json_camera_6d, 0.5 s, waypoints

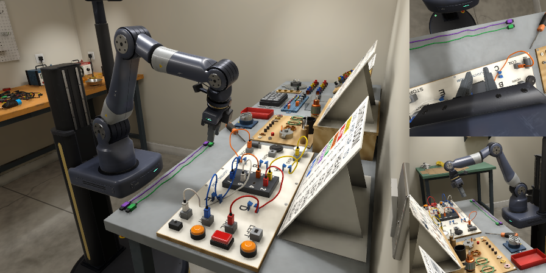R 28 -6 960, -9 71 70, 45 -60 66, 27. Base. Camera 511, -6 -93 -37
{"arm": {"position": [0.028, -0.006, 0.960], "rotation": [-0.888, -0.374, 0.267, 0.451, -0.598, 0.663], "gripper": 0.027}, "base": [0.000, 0.000, 0.000]}

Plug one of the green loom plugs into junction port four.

{"arm": {"position": [0.014, -0.051, 1.061], "rotation": [-0.551, -0.719, 0.424, 0.835, -0.486, 0.259], "gripper": 0.027}, "base": [0.000, 0.000, 0.000]}
